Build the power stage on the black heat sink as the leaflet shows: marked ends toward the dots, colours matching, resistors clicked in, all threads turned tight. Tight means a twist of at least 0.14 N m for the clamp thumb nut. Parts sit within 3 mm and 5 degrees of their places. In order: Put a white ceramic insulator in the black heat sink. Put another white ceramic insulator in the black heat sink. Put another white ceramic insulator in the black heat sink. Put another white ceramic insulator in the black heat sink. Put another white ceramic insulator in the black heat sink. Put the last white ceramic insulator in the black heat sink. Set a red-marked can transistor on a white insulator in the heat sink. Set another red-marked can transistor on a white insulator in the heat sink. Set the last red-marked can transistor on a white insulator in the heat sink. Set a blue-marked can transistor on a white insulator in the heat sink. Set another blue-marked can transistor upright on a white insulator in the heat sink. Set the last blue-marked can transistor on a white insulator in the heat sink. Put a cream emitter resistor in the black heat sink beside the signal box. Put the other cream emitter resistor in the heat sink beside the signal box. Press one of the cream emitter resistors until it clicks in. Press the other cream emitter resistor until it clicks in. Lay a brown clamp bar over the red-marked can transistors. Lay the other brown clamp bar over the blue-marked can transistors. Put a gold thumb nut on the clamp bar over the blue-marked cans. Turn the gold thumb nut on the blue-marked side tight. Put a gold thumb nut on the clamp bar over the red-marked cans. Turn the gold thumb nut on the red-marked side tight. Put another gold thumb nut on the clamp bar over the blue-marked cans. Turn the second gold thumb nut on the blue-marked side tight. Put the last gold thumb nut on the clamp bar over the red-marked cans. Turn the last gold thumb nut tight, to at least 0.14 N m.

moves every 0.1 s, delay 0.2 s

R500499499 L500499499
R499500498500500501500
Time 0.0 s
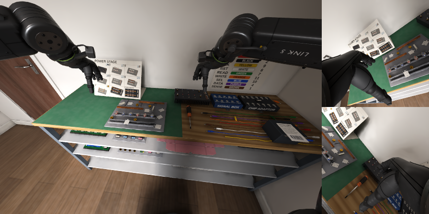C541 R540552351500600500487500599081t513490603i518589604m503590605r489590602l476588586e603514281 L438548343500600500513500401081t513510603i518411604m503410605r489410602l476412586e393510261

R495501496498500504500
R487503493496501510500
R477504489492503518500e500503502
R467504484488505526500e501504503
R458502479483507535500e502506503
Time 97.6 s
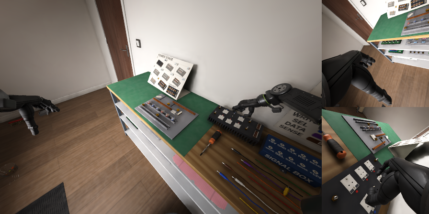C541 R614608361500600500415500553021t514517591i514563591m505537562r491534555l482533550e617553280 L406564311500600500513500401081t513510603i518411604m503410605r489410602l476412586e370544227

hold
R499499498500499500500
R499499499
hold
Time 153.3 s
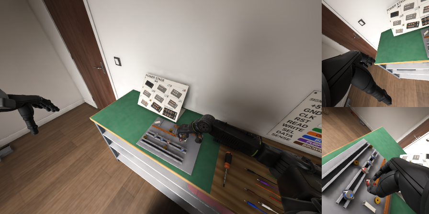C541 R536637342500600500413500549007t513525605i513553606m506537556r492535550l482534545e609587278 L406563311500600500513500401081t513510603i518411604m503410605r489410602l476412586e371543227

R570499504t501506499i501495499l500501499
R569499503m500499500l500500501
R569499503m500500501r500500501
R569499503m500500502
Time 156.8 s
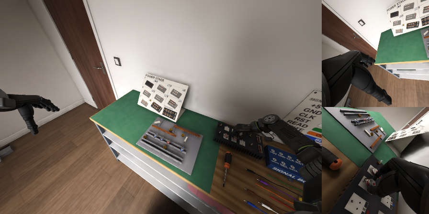C541 R618645348500600500413500549007t513525605i513553605m506537555r491535549l482534545e615580273 L406563311500600500513500401081t513510603i518411604m503410605r489410602l476412586e370543227

hold
R500500499500499501500
R499502498
R499503498
R499505499
R500505499
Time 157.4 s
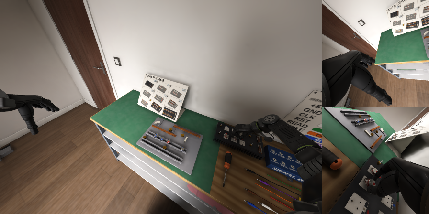C541 R618646348499600500413499549007t513525605i513553605m506537555r491535549l482534545e615581273 L406563311500600500513500401081t513510603i518411604m503410605r489410602l476412586e370543227

R500505499
R500503499
R500502499
hold
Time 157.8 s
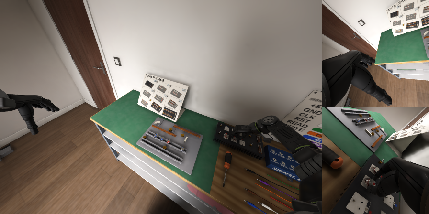C541 R618647348499600500413499549007t513525605i513553605m506537555r491535549l482534545e614582274 L406563311500600500513500401081t513510603i518411604m503410605r489410602l476412586e370543227

hold
R499500499
hold
hold
hold
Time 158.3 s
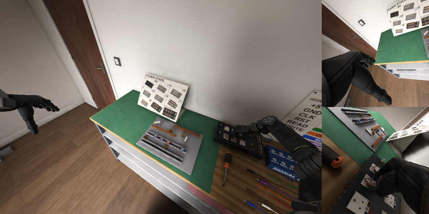C541 R618648348499600500413499549007t513525605i513553605m506537555r491535549l482534545e614582274 L406563311500600500513500401081t513510603i518411604m503410605r489410602l476412586e370543227

Ri500496499m500500501
Rt500502500i500499500
Rt500499500i500501500m500500499
Rt500499500i500501500m500500499
Rt500498500i500502500
